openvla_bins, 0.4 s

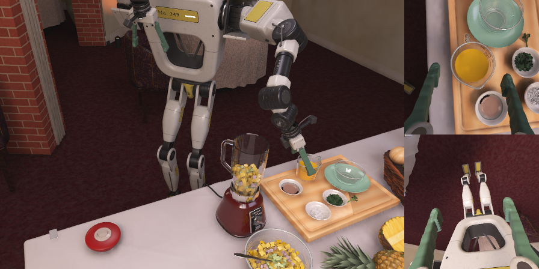R -210 -363 1374, 7 63 77, -94 -21 26, 124. L 393 102 1312, 43 68 59, 22 56 -80, 124. Camera 922, 3 -83 -56

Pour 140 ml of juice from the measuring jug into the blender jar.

128 128 128 128 128 128 255 143 151 148 128 128 128 255
